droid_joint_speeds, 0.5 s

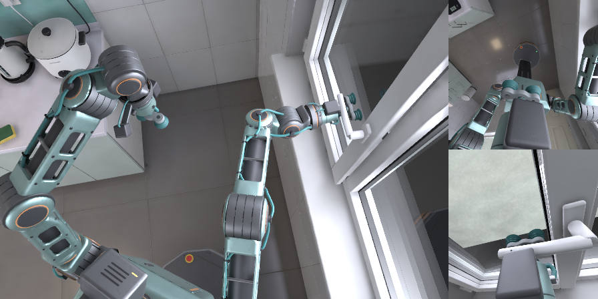R joints 134 -14 10 65 69 5 26, 745 -296 1451, 62 -78 -2, -78 -62 -7, 40. L joints 169 2 23 62 -19 -110 41, 445 120 1611, 0 0 -100, 0 -100 0, 40. Torso joints 820. Camera 232 -224 2301, 29 22 -93, 43 -90 -8

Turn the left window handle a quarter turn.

[-0.05, 0.05, 0.24, -0.16, 0.22, 0.05, -0.16, 0.00, 0.01, 0.01, -0.01, 0.01, -0.01, 0.01, 0.00, 0.00, 0.001]
